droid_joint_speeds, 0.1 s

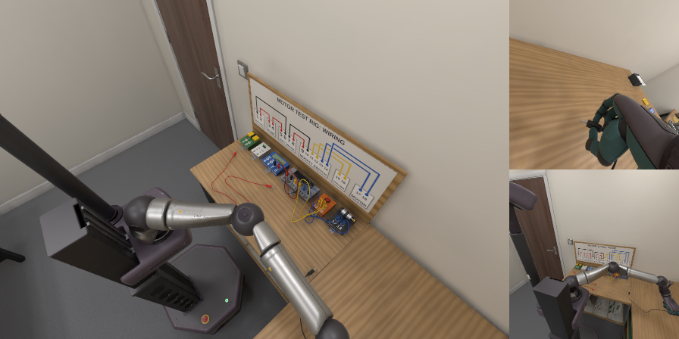R joints 45 86 -80 49 53 59 49, 211 -688 986, -1 1 -100, -70 -71 0, 2, tips 18 34 106, 18 58 108, 6 45 63, -10 43 56, -22 41 51. Torso joints 781. Base. Camera 174 -523 1862, 33 50 -80, 78 -62 -7

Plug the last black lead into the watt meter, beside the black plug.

[0.00, 0.00, 0.00, 0.00, 0.00, 0.00, 0.00, 1.00, 0.000, 0.000, 0.000, 0.000, 0.000, 0.000, 0.000, 0.000, 0.000, 0.000, 0.000, 0.000, 0.000, 0.000, 0.000, 0.000, 0.000, 0.000, 0.00]
